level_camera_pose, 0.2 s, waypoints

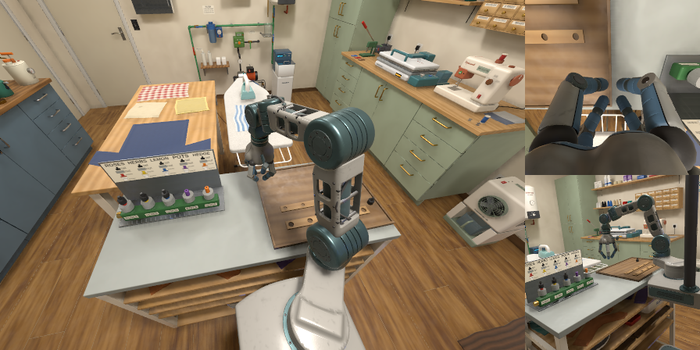R -11 550 539, -1 100 0, -83 -1 55, 27, tips 0 -23 157, 23 0 157, 0 23 157, -23 0 157. Base. Head -13 46. Camera 703, 0 72 70, 100 0 0
R497638385499600500417499555027t500500500i500500500m500500500r500500500 B500500500 E500500

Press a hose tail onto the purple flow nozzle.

R510639388499600500417499555027
